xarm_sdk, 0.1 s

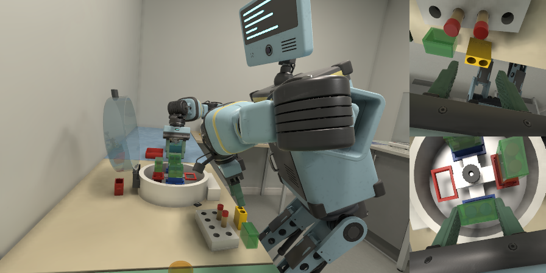R 506 -39 127, -6 39 -92, 99 16 0, 51. L 284 230 96, -40 -6 -91, 14 -99 0, 59. Base. Camera 415 819 366, -3 -99 -17, -99 1 10
right.set_servo_cartesian([505.5, -39.2, 126.6, 179.8, -23.2, 99.3])
right.set_gripper_position(396)
left.set_servo_cartesian([283.8, 230.3, 95.8, -179.9, 24.0, 8.1])
left.set_gripper_position(456)
base.move(0.0, 0.0, 0.0)

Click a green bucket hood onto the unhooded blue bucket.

right.set_servo_cartesian([505.5, -38.7, 115.2, 180.0, -22.7, 99.3])
right.set_gripper_position(349)
left.set_servo_cartesian([284.0, 230.3, 95.8, -179.9, 24.0, 8.1])
base.move(-0.1, -0.1, 0.0)
